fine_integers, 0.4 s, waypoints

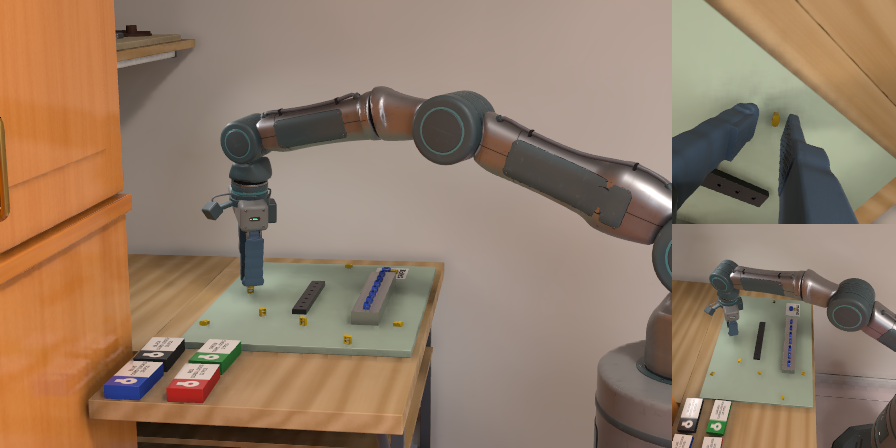R 808 -55 44, 9 -11 -99, 62 -77 14, 27. Base. Camera -192 1583 536, 44 -87 -21, -89 -45 -1
80806,-5519,4379,28368,10044,726,2659,0,0,0

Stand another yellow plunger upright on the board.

79919,-8205,5379,28360,10041,729,2659,3,11,1
